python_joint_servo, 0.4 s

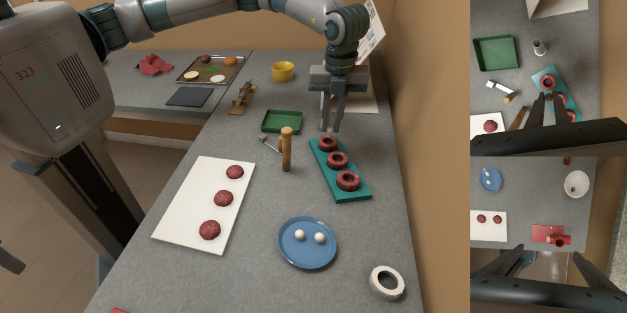R joints -14 128 22 115 -54 79 -147, 462 -407 1182, 0 0 -100, 0 -100 0, 128. L joints 97 35 -103 76 -82 82 -42, 718 268 967, 0 -1 -100, 99 13 0, 20. Torso joints 713. Base. Camera 760 -346 1420, -37 64 -67, 91 40 -12
right.servo_j([-0.238, 2.235, 0.386, 2.003, -0.947, 1.380, -2.559])
right.gripper.move(0.128)
left.servo_j([1.692, 0.616, -1.792, 1.334, -1.438, 1.438, -0.741])
left.gripper.move(0.020)
torso.move(0.713)
base.move(0.000, 0.000, 0.000)

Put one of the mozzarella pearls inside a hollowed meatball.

right.servo_j([-0.238, 2.236, 0.387, 2.002, -0.947, 1.381, -2.559])
left.servo_j([1.677, 0.641, -1.831, 1.328, -1.445, 1.399, -0.784])
left.gripper.move(0.017)
